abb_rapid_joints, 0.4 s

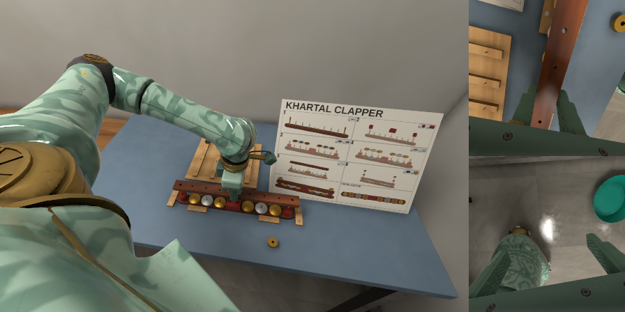R joints 34 -5 116 115 115 120 63, 47 -493 764, -1 0 -100, -72 -69 1, 110. L joints 88 65 -108 123 97 -85 30, 368 288 906, 1 0 -100, -83 -55 -1, 29. Torso joints 365. Base. Head 43 46. Camera 116 55 1403, 51 48 -72, 68 -73 0
T_ROB_R: MoveAbsJ [33.9,-4.8,116.5,115.4,115.5,119.8,63.4], vmax, fine, tool0;
T_ROB_R: g_MoveTo 110.0;
T_ROB_L: MoveAbsJ [88.0,64.5,-107.8,122.8,96.7,-84.5,29.9], vmax, fine, tool0;
T_ROB_L: g_MoveTo 29.3;
Set_torso [364.9];
Set_base [0.0,0.0,0.0];
Set_head [43.1,45.7];

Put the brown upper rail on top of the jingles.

T_ROB_L: MoveAbsJ [87.4,64.8,-107.9,122.8,95.9,-84.0,29.6], vmax, fine, tool0;
T_ROB_L: g_MoveTo 0.0;
Set_head [43.0,45.7];
